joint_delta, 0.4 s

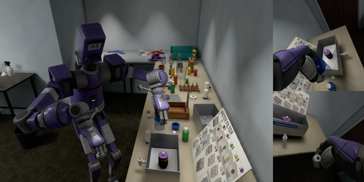R joints 93 52 -59 109 54 -81 46, 561 -200 194, 0 0 -100, 100 8 0, 22, tips 15 28 124, 24 64 125, 6 66 125, -10 43 55. L joints 99 43 -57 102 60 -84 35, 579 148 240, -1 0 -100, -96 26 1, 50, tips 15 -14 124, 23 -79 126, 6 -79 125, -10 -43 56. Torso joints 435. Base. Camera 1216 -426 818, -75 51 -43, 58 81 -4

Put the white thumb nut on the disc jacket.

R500500501500501500500485t502516496i498491497m500494498r500500500 L570305457205460560420485t501482497i500510499m500508498r500500500 B500500500
